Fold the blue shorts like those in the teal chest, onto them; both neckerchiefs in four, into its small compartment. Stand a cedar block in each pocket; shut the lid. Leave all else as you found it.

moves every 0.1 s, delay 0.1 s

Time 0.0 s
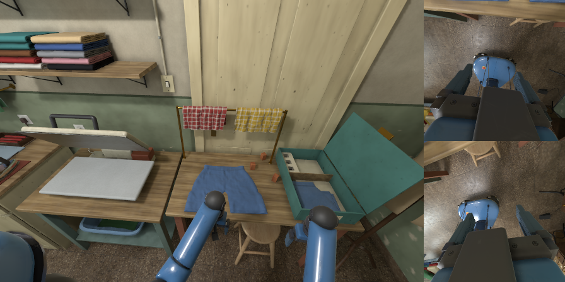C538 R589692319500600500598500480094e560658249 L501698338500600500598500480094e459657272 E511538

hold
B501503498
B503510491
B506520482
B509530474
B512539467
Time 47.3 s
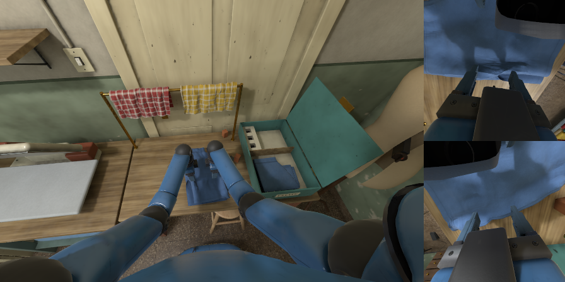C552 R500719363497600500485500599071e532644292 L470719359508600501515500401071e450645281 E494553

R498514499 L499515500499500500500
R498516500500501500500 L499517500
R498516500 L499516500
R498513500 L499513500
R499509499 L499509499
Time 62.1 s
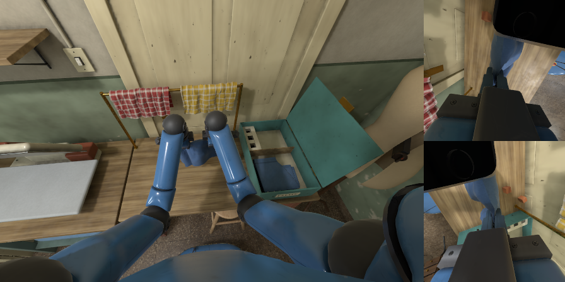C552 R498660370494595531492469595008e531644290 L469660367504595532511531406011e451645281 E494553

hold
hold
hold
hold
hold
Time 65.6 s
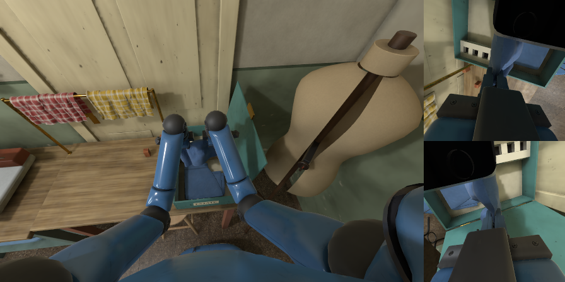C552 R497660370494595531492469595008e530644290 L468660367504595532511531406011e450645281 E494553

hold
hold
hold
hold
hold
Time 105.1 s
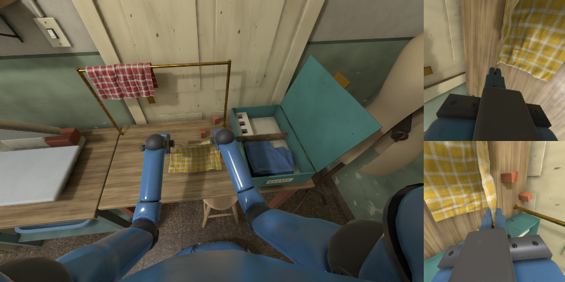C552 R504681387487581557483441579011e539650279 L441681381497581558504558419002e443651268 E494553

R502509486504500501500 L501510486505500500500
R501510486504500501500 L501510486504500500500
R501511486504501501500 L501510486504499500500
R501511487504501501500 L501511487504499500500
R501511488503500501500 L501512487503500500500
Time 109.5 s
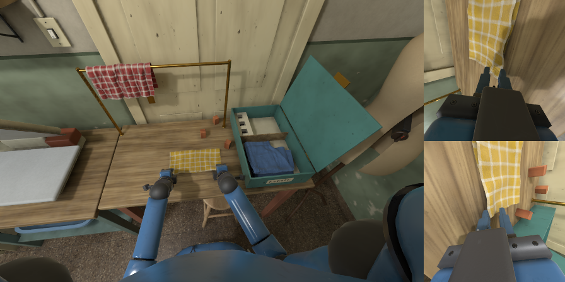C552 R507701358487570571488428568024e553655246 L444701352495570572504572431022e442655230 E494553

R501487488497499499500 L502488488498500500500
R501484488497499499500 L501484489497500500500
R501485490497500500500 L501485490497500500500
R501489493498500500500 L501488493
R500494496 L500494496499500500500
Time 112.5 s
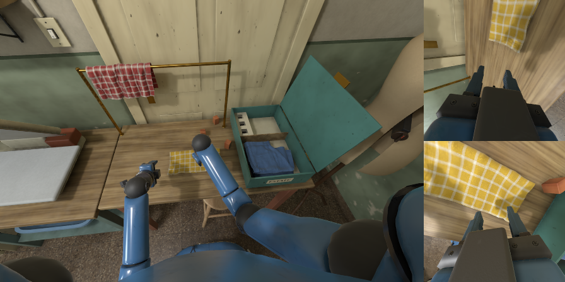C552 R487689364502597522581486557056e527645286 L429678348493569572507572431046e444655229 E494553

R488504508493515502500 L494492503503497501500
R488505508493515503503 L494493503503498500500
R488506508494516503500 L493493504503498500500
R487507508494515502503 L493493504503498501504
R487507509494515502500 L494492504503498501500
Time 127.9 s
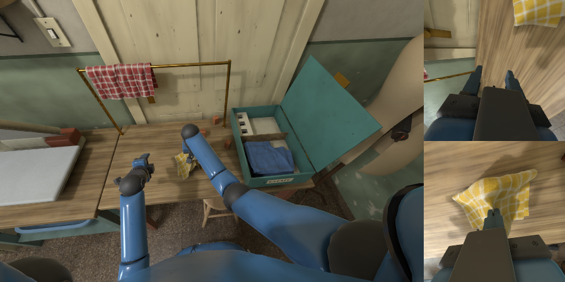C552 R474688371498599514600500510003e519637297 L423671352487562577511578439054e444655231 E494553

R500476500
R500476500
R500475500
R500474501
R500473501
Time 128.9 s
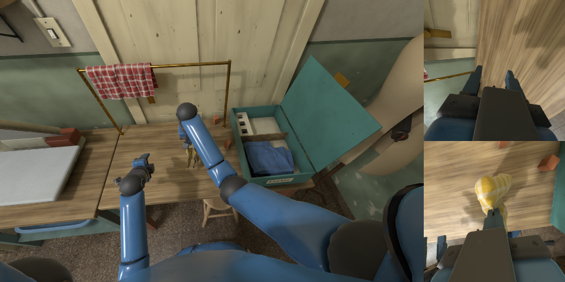C552 R474662372498599514600500510003e516632302 L423671352487562577511578439054e444655231 E494553

R500497500
hold
hold
hold
hold
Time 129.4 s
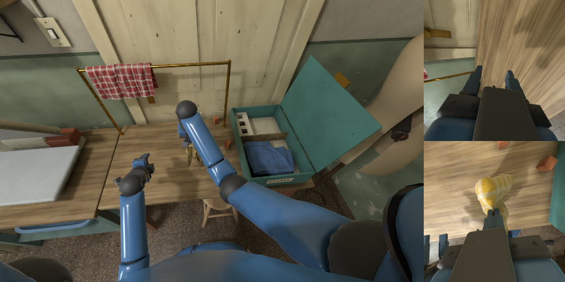C552 R474661372498599514600500510003e516632302 L423671352487562577511578439054e444655231 E494553

R500500500
hold
hold
hold
hold
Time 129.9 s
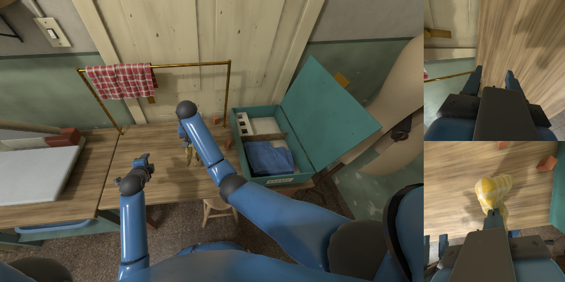C552 R474661372498599514600500510003e516632302 L423671352487562577511578439054e444655231 E494553

hold
R500500500
hold
hold
hold
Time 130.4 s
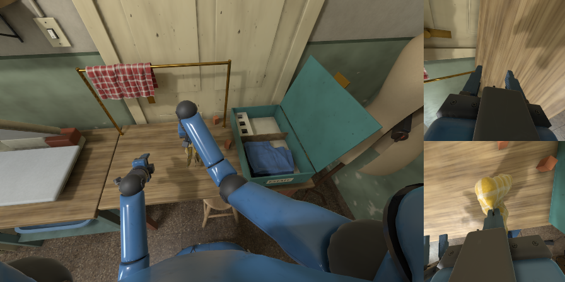C552 R474661372498599514600500510003e516632302 L423671352487562577511578439054e444655231 E494553

hold
R500497503502503500500
R500493507504506501500
R500489510506509502500
R500488512507511503500
R500490510507510503500
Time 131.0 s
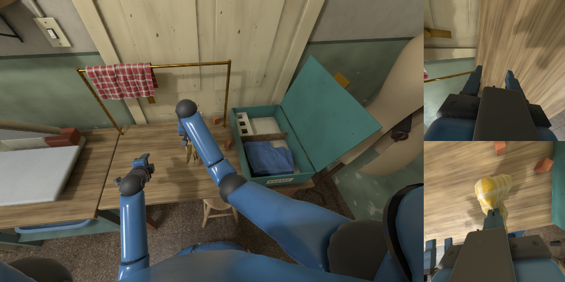C552 R474658376498598520600502499003e516631302 L423671352487562577511578439054e444655231 E494553

R500492508505507502500
R500496504503503501500
hold
hold
hold
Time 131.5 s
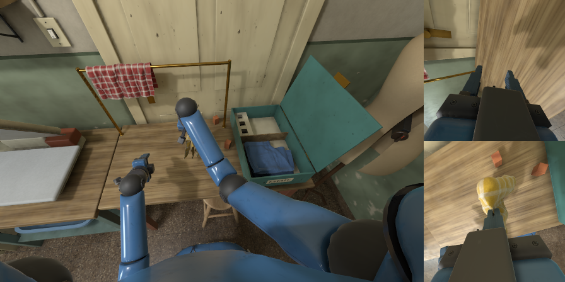C552 R474655378498596527599505491003e516631302 L423671352487562577511578439054e444655231 E494553

hold
hold
hold
R500499500
B501499500
B504492500
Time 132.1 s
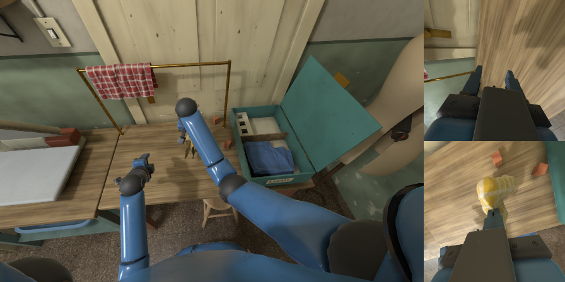C552 R474655379498596527599505491003e516631302 L423671352487562577511578439054e444655231 E494553

B510480500
B517467500
R506501503499501501500 B522457500
B525450500
B527446500
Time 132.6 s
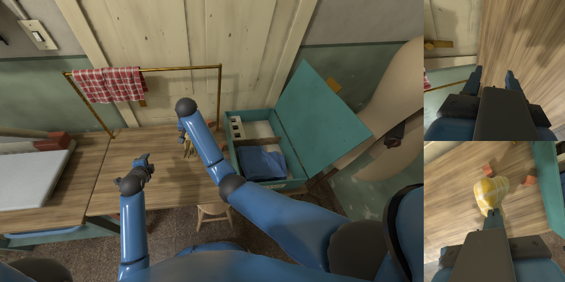C552 R474655378498596526599505490003e516631302 L423671352487562577511578439054e445655231 E494553

R500500500 B527447500
B525451500
B522457500
B518466500
B512477500
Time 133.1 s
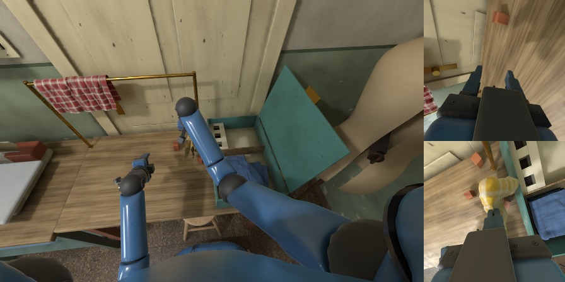C552 R474655378497596526599505490003e515631302 L422671352486562577511578439054e443655230 E494553

B505489500
hold
hold
hold
hold
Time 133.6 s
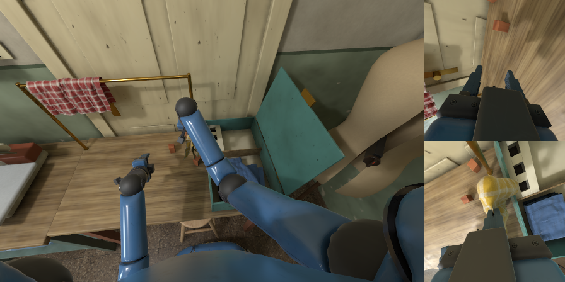C552 R475655379498596527599505490003e517631303 L423671353487562577511578439054e445655232 E494553

hold
hold
hold
hold
hold
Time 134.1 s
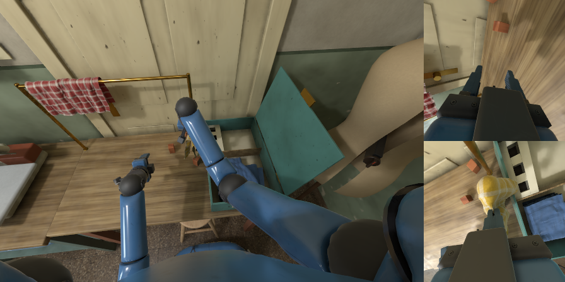C552 R474655378498596526599505490003e515631302 L423671352487562577511578439054e444655231 E494553

hold
hold
hold
hold
hold
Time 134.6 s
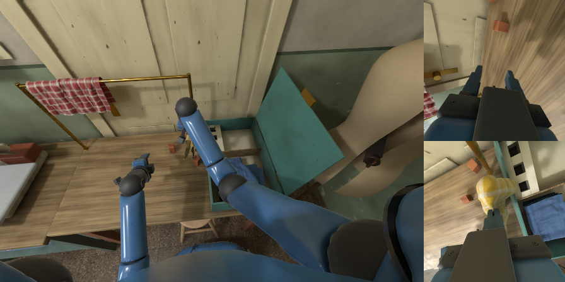C552 R474655378498596526599505490003e516631302 L423671352487562577511578439054e444655231 E494553

hold
hold
hold
R503501503
R506503505500501499500
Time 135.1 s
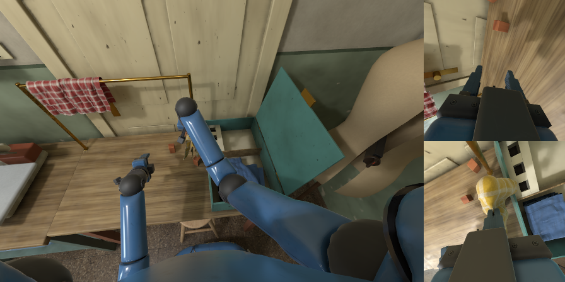C552 R475655379498596526599505490003e516631302 L423671352487562577511578439054e444655231 E494553

R509505508499502499500
R511506510499502498500
R512507511
R512507510500501498500
R513507509499502498500
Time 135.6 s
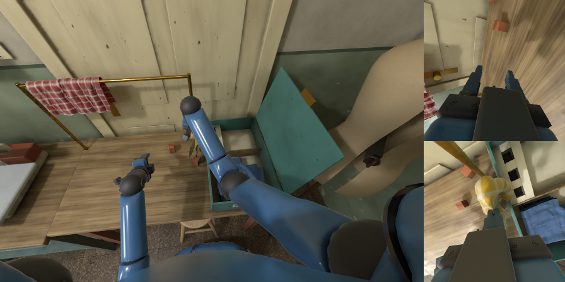C552 R480659384502597525599501487003e518630305 L423671352487562577511578439054e444655231 E494553

R513506509
R512506509500501499500
R513507509
R513507508499500500500
R513507507
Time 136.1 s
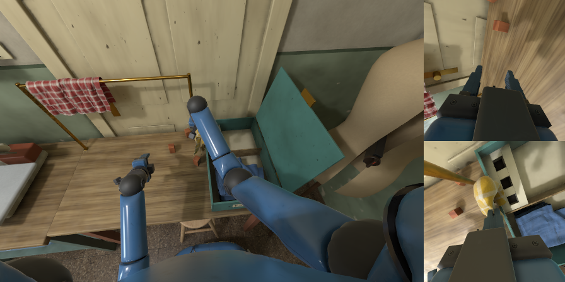C552 R488663389504597524599500486003e521629307 L423671352487562577511578439054e444655231 E494553

R514506508499500500500
R514507507
R514506507
R513507507499500500500
R514507507
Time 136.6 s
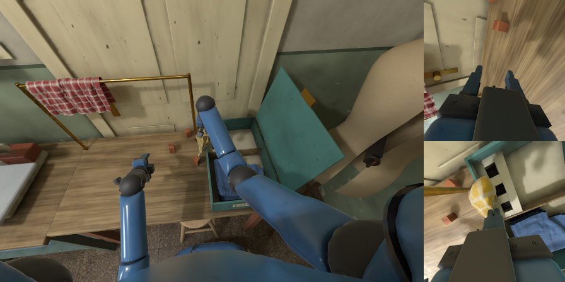C552 R495667393504598522599500486003e524629309 L423671352487562577511578439054e444655231 E494553

R514506507
R514506507
R515506507499501500500
R515506507
R514506507
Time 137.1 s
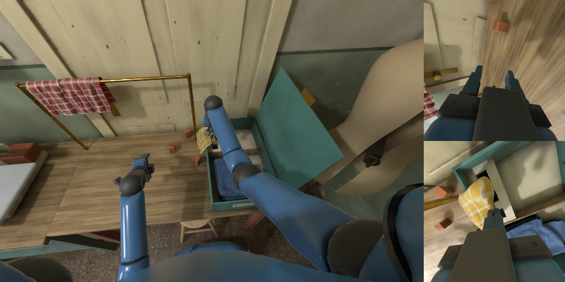C552 R503671397504598520599499485003e528628311 L423671352487562577511578439054e444655231 E494553

R514506507
R515506506
R515506505500500501500
R514507505
R514508504499500500500
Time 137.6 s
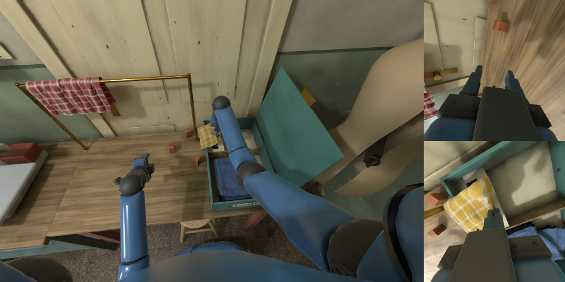C552 R511674401503598520599500485003e532628313 L423671352487562577511578439054e444655231 E494553

R515507503
R514507503
R514509503
R514509503499500500500
R514508503
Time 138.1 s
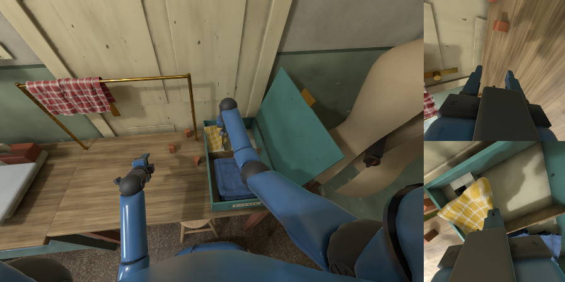C552 R519679402503598519599500485003e535628314 L423671352487562577511578439054e444655231 E494553

R514508503
R514510502
R514510502
R514510501
R514510502499500500500
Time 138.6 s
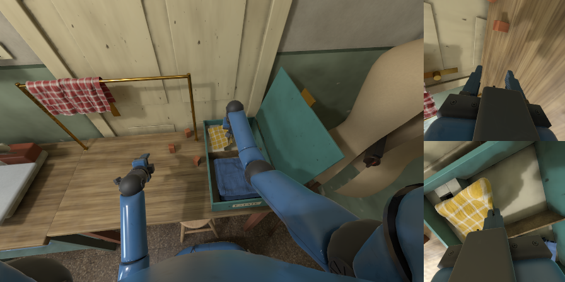C552 R527684404503598519599500485003e539629314 L423671352487562577511578439054e444655231 E494553

R513510502
R511507502
R508506500
hold
hold
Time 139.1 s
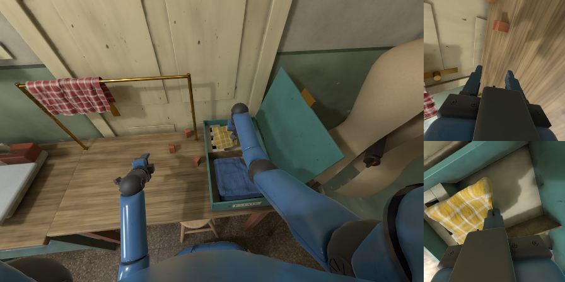C552 R532688404503598518599500485003e541628315 L423671352487562577511578439054e444655231 E494553

hold
hold
R503501501
R506502502
R509504502
R511505502
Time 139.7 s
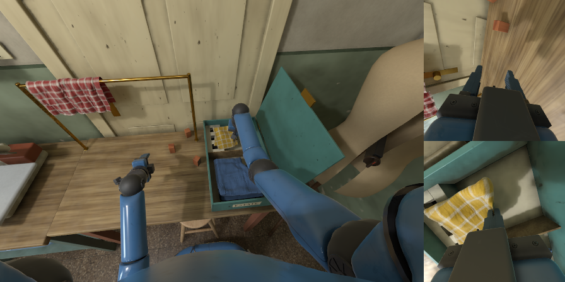C552 R533689405503598518599500485003e542628315 L423671352487562577511578439054e444655231 E494553

R511506502
R511506502
R511506502
R511506502499500500500
R511507502
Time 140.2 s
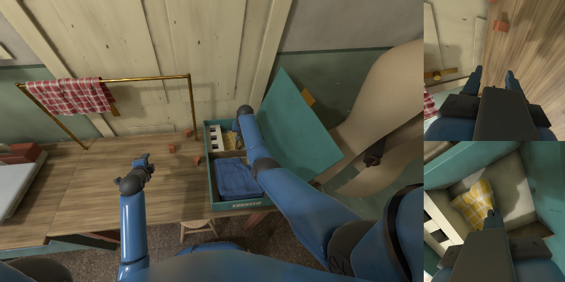C552 R540693406503598517599500485003e545627317 L423671352487562577511578439054e444655231 E494553

R510507502
R510508501
R510508502500500501500
R509508501499500501500
R509508502
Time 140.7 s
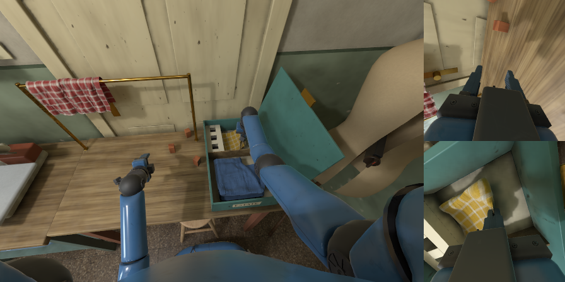C552 R545697407502599516599500486003e547624319 L423671352487562577511578439054e444655231 E494553

R509510502
R508510501499500500500
R506507501
R505505500
hold
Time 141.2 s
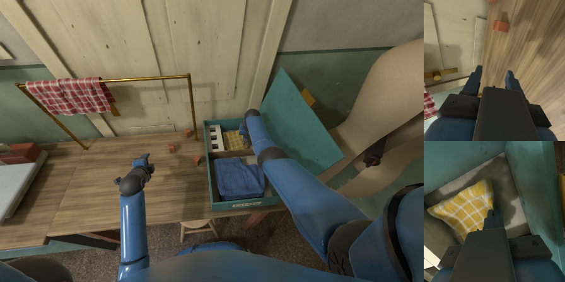C552 R549702408502599515599500486003e549620323 L423671352487562577511578439054e444655231 E494553

hold
hold
R500500500500500500527
hold
hold
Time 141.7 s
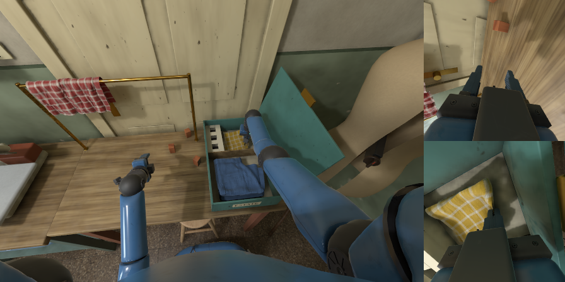C552 R550703408502599515599500486005e549620323 L423671352487562577511578439054e444655231 E494553

hold
hold
hold
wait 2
R501498500
R502496500
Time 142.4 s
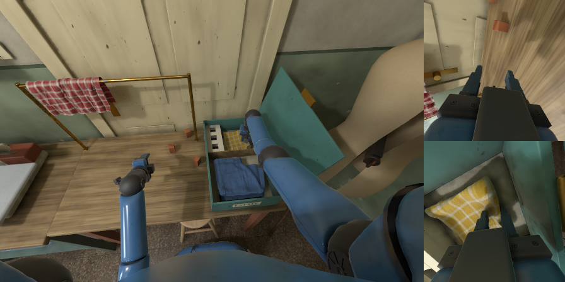C552 R550702408502599515599500486030e549620323 L423671352487562577511578439054e444655231 E494553

R503493501
R504490501
R503488500
R502487500501500499500
R501485499
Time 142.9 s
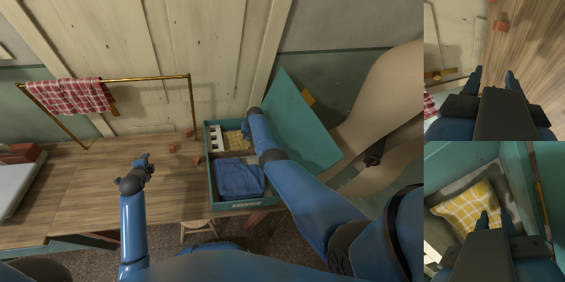C552 R552697408502599516599500486030e550623321 L423671352487562577511578439054e444655231 E494553

R501483498501500500500
R500480498
R498478497501500500500
R494475497
R490474495501500500500
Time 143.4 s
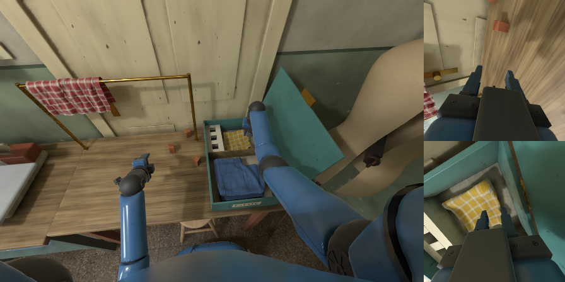C552 R551686407503598517599500486030e549627317 L423671352487562577511578439054e444655231 E494553

R487471494
R486470493501500499500
R487474494
R490481496501500500500
R495490498
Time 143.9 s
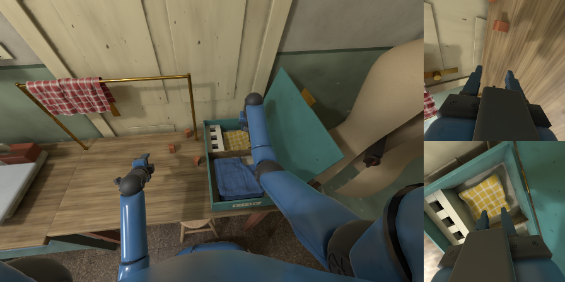C552 R544671404503598520599500486030e547630314 L423671352487562577511578439054e444655231 E494553

R498497499
hold
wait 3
R501499500
hold
hold
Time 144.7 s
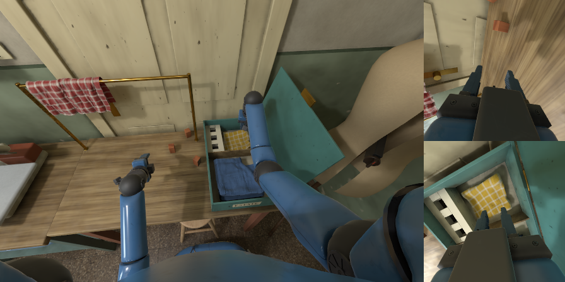C552 R544670404503598520599500486030e546630314 L423671352487562577511578439054e444655231 E494553

hold
R499499498501497499500 L502499500
R497497495502493498503 L505499500500501500500
R495496491504490497500 L508499501501502500500
R494495489506487496504 L509499501
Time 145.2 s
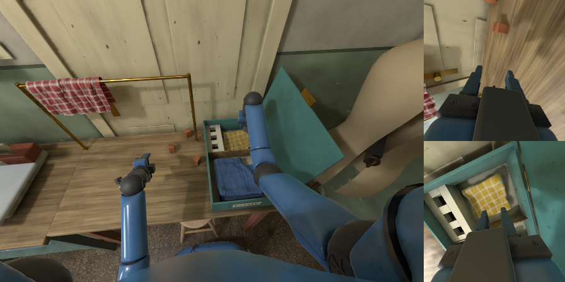C552 R542669402504597524600497495030e546633311 L425670352488562578510579439054e444655231 E494553

R493494488506486496500 L510499501501502500500
R493494488505485496506 L510498501
R493495489505485496500 L510498502501502500500
R493496489506486496500 L510499502501502500500
R493496489506486496500 L510499501501502500500
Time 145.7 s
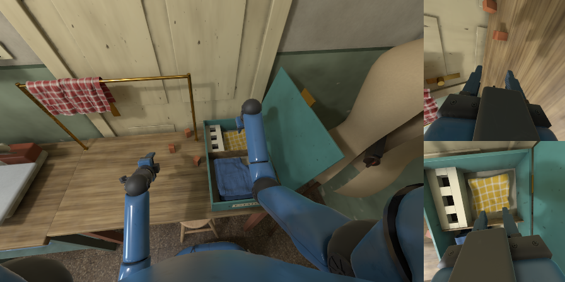C552 R539666395503594535597489522036e545640300 L430670353490561579508580440054e444655230 E494553

R493496489506486496503 L510499501501502500500
R493496489506486496500 L510498501501502500500
R493497488505485495500 L510499501501502500500
R493498489505485495500 L509499501501502501500
R493498489506486496503 L509499501
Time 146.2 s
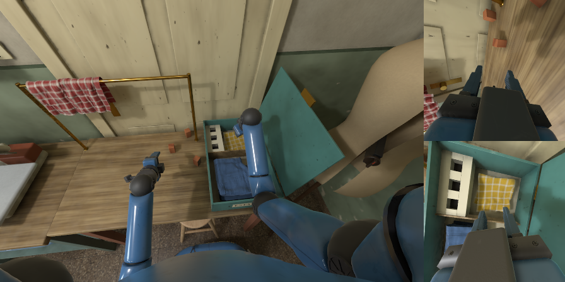C552 R535665389500589546586477546039e545646291 L435669354493559580505581441054e443655230 E494553

R493499489506486496500 L509498501501502500500
R493499489506486496500 L509498501
R492499489506487495500 L509499501501502500500
R492500489507488493503 L509499502501503500500
R492500489507488493500 L509499501500503500500
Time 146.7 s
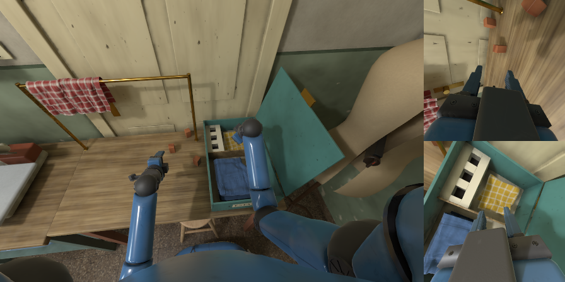C552 R530664383495583556568462562045e545651280 L440669355496558582503582442054e442655230 E494553

R492500489507488493500 L509498501500503500500
R492500489508488492500 L509498501501503500500
R492500489508488492500 L509499501
R492500489508488493500 L509499501501502500500
R492501489507488493504 L508498501501503500500
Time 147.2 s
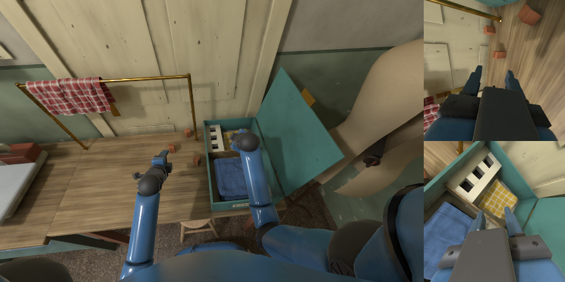C552 R526664377493575566546444569045e546654268 L445668355499557582500582443054e442655230 E494553

R492501489507488492500 L508499501501503500500
R492500489508488492505 L508499501501503499500
R492501489508488493500 L508499501
R492501489508488493500 L508499501500502500500
R492501489507488492500 L509499501500503500500
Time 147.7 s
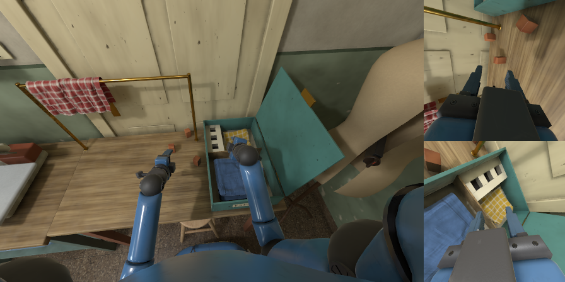C552 R521665371487566574521429567050e549655256 L450668356504556583498583444054e442655230 E494553

R492502489507489492500 L508499501501503500500
R491502490508489493503 L508499501501503500500
R491502489508488493504 L508499500501503500500
R491502489508488493500 L508498501501502500500
R492502490507488493500 L507498501501502500500
